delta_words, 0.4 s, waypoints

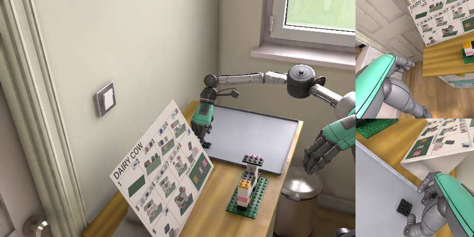R 71 867 1189, -1 100 0, -38 -1 -93, 30, tips 16 16 107, 16 78 108, 7 44 74, -10 40 66, -22 39 60. L 328 563 663, 0 100 0, 100 0 2, 96, tips 15 12 123, 21 -106 124, 4 -106 125, -13 -107 122, -28 -104 102. Base. Camera 909, -2 54 84, 100 5 0

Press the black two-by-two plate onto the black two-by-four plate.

R left 4 down 6 away 2 tipaway 0 close 1t500500500i500500500m500500500r500500500l500500500 L right 1 B500500501
